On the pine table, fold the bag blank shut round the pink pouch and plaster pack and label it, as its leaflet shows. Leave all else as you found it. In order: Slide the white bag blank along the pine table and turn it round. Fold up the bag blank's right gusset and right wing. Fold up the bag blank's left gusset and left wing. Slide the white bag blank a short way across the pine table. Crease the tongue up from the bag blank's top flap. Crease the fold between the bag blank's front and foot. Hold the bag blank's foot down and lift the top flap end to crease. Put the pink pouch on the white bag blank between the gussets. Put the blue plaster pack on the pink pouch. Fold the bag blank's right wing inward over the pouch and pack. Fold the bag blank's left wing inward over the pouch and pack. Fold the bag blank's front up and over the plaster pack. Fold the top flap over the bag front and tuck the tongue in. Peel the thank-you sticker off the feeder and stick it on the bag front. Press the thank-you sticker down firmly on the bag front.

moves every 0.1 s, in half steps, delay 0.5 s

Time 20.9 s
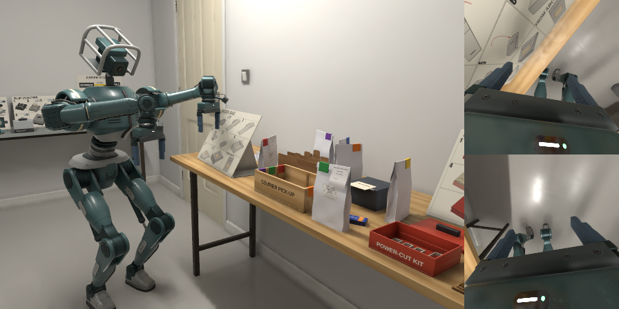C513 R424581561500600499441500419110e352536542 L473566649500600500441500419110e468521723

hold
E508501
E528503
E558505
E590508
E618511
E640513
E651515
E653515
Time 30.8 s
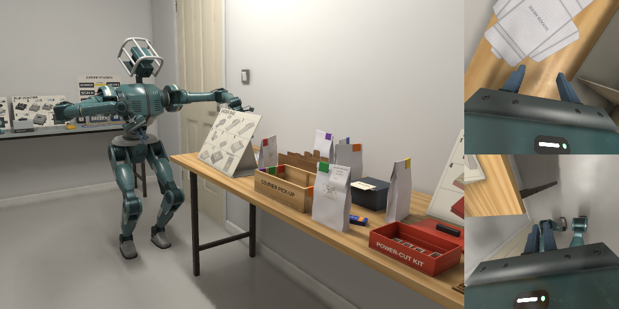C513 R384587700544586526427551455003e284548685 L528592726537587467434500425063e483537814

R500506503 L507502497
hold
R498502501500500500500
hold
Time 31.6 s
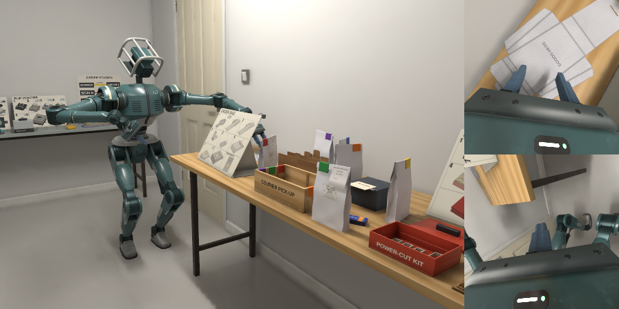C513 R383592709561571535438570465000e274552690 L546600722548579462438500422060e481542806

L501528482
L502538480
L503540485
L502534490
L499528496
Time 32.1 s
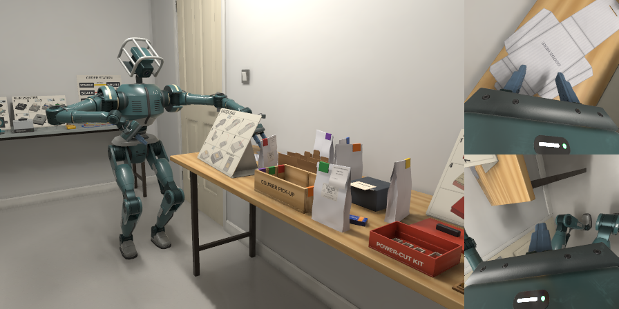C513 R383593709561571535438570465000e274552690 L545601721548579462438500422060e481543805

L500520500
L500516500
L500514500
hold
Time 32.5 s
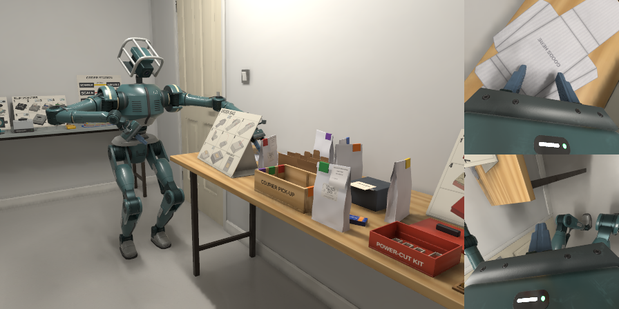C513 R383593709561571535438570465000e274552690 L546609718548579462438500422060e479547799

hold
L487514516502496506500
L471514531505492509500
L461514544508488509500
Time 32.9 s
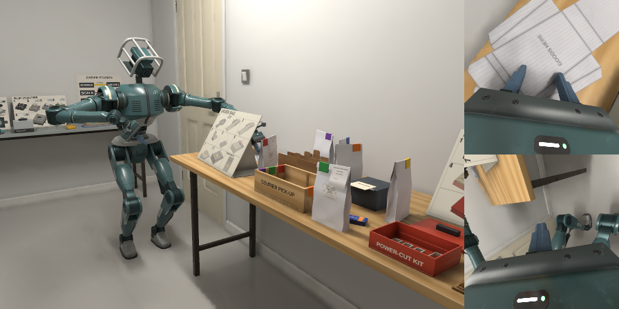C513 R382592709561571535439570465000e274552690 L546610718549578462438500422060e479548799

L459514548509488511500
L458514549507488512500
L455514549507488512500
L455514549508488514500
L456514548508488514500
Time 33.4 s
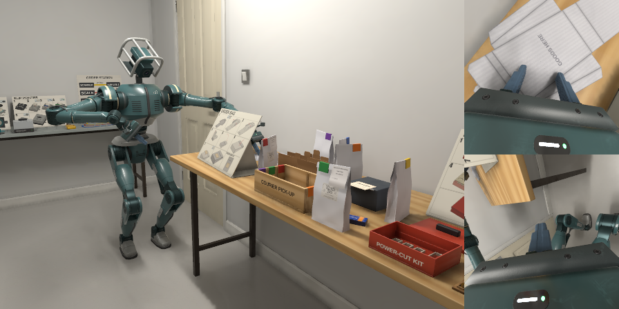C513 R382593709561571535439570465000e274552690 L542610721548580464441500420060e481546805

L455516546507486515500
L452516546507484515500
L451516547507482515500
L451516547507482515500
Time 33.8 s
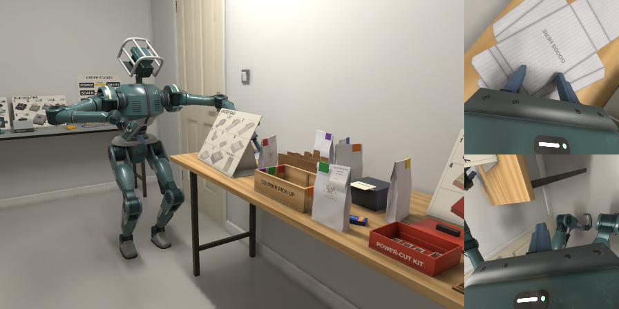C513 R382593709561571535439570465000e274552690 L533610731546584472448500415060e482543814

L452516546505484516500
L452516546505484516500
L451516547505482516500
L452516546505482519500
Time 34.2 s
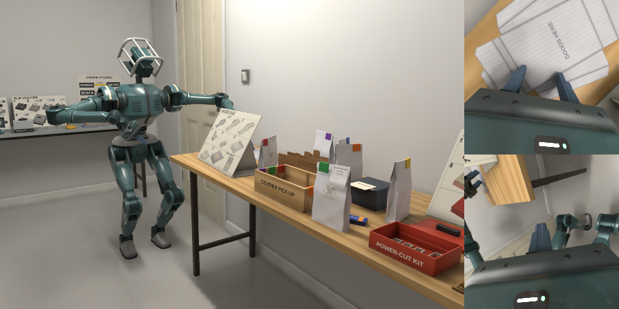C513 R383593709561571535439570465000e274552690 L523611741541589481458500409060e483542821

L451516547505482519500
L451516544505482519500
L457516539504484517500
L465516533503488516500e498496520
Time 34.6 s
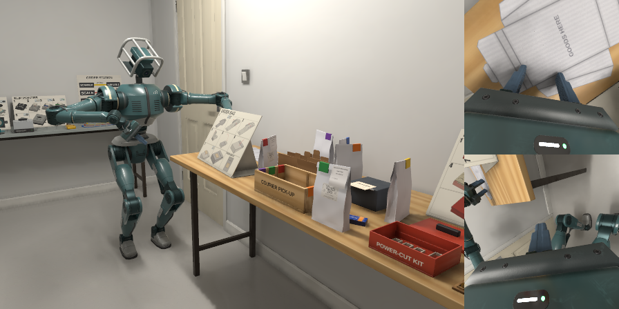C513 R383593709561571535439570465000e274552690 L515611748536593487467500406060e483541828

L476516522502492512500
hold
hold
hold
